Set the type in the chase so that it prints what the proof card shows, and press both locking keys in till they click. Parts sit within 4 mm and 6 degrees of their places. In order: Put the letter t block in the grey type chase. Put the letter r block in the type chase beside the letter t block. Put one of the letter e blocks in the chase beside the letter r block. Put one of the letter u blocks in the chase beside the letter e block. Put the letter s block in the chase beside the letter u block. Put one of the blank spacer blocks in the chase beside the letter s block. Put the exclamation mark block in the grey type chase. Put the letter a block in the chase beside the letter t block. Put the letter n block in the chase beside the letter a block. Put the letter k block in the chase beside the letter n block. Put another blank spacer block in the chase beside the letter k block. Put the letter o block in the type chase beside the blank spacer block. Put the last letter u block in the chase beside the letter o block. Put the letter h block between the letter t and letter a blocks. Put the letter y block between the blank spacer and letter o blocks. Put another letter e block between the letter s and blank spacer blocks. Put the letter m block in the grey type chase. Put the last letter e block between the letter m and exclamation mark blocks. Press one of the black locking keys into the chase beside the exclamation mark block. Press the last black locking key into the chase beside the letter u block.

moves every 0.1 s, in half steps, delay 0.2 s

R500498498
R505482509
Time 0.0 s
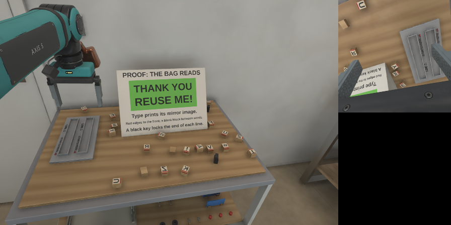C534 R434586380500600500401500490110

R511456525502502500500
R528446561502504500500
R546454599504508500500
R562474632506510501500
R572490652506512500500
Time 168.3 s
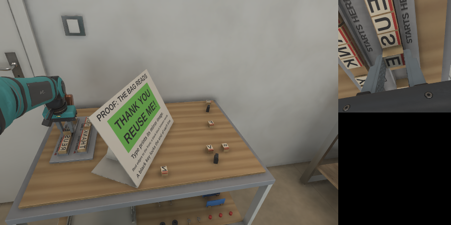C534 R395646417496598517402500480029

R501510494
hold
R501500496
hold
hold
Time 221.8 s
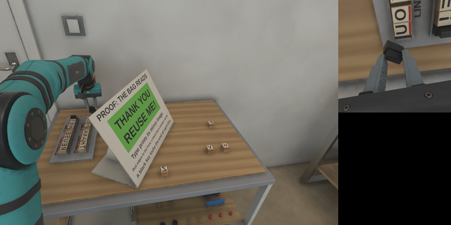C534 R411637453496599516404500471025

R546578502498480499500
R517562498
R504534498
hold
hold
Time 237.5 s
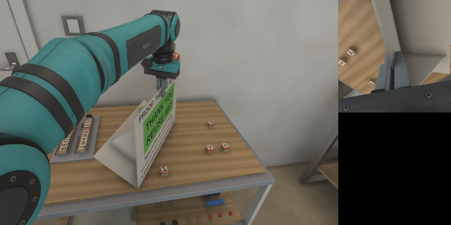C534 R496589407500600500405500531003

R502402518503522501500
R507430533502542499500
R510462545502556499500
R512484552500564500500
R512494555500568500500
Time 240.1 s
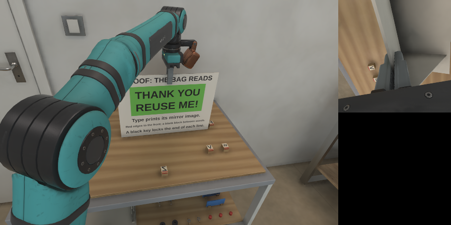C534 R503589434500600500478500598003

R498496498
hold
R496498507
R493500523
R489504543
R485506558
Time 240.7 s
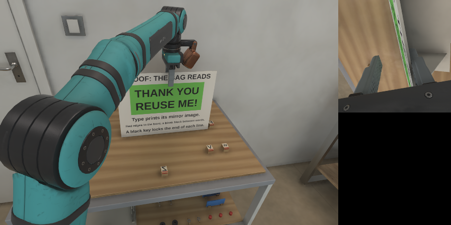C534 R502589434500600500478500598043

R483510566
R483512570
R482516572
R480518571
R480522571
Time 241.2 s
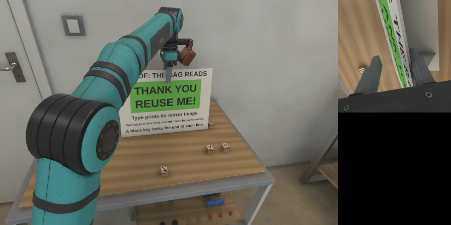C534 R500591445500600500479500598043

R483524570
R484526564
R486524554
R488520545
R490516537
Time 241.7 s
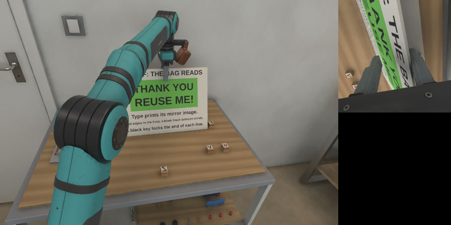C534 R497595459500600500478500598043

R492512529
R493506523
R495500513
hold
hold
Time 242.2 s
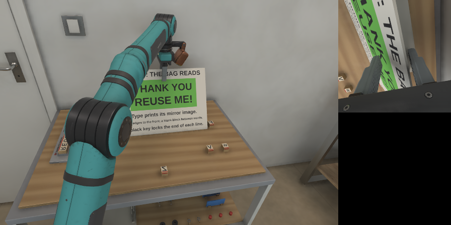C534 R495599467500600500478500598043

hold
hold
R498466498500500500527
R498432498
R498390498
R497370495502500500500
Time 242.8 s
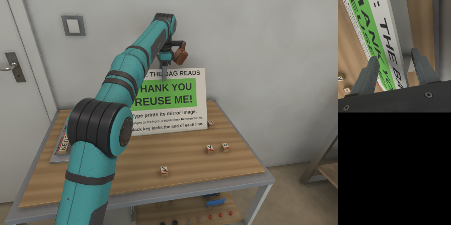C534 R495598468500600500478500598062

R497386475506500499500
R498416452513500497500
R501442431507500497500
R505452421498500500500
R507468440491500502500
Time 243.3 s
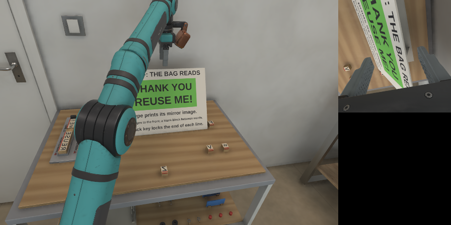C534 R495578465501600503478497598070

R506484464
hold
hold
R497496495
hold
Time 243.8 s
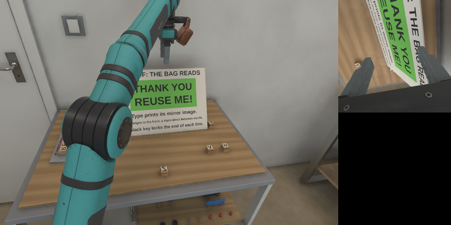C534 R496573456500600501478499598070

hold
hold
hold
hold
hold
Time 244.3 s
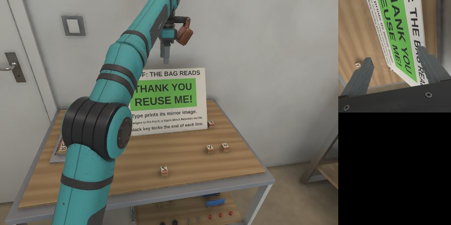C534 R496573456500600500478500598070

hold
hold
hold
hold
hold
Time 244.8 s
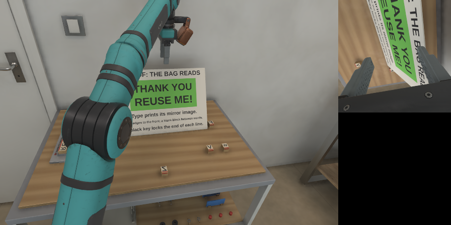C534 R496573456500600500478500598070

done
